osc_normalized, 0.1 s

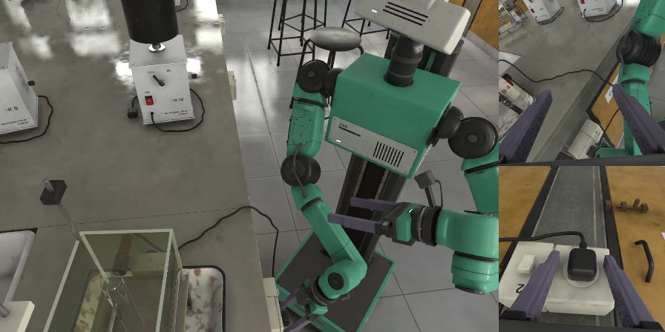R 484 15 700, 37 -37 -85, 71 70 0, 58. L 387 58 1101, 0 -90 -43, -95 13 -27, 80. Camera 868 177 1665, -57 -43 -70, -61 79 1

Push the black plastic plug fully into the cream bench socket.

[-0.009, 0.009, 0.016, 0.000, 0.000, 0.000, -0.45, 0.000, 0.000, 0.000, 0.000, 0.000, 0.000, -1.00]
